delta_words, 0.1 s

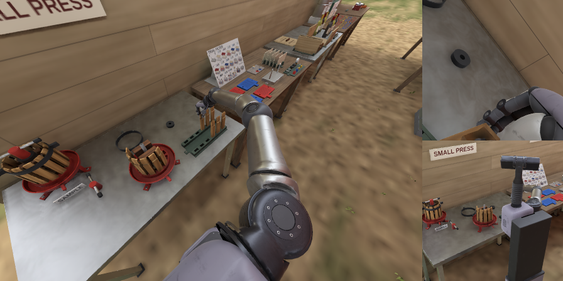R -58 566 629, 0 100 0, -74 0 67, 7, tips 12 29 105, 20 48 106, 5 49 106, -8 34 55. Base. Head -40 52. Camera 712, 0 79 61, 100 0 0

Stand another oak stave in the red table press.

R right 0 close 7t500505500i500493500m500494500r500500500 B500500500
